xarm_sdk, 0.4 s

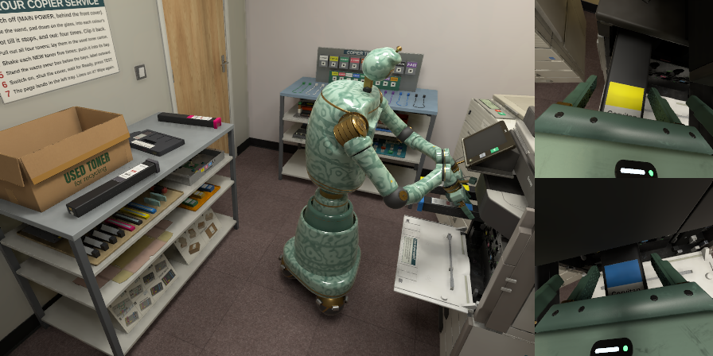R 614 -44 779, 68 -1 -73, -1 -100 0, 90. L 613 132 776, 69 0 -73, 0 -100 1, 90. Base. Camera 284 -1474 1629, -35 79 -50, 91 40 0
right.set_servo_cartesian([613.7, -43.9, 779.3, 179.8, -43.1, -0.3])
right.set_gripper_position(694)
left.set_servo_cartesian([613.5, 132.1, 776.2, 179.5, -43.4, 0.3])
left.set_gripper_position(694)
base.move(0.0, 0.0, 0.0)

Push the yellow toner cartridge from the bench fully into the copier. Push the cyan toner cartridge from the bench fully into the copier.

right.set_servo_cartesian([591.7, -44.0, 787.2, 179.9, -43.9, 1.6])
left.set_servo_cartesian([593.0, 131.7, 784.1, 179.7, -44.3, 0.0])
base.move(-0.5, 0.0, 0.0)
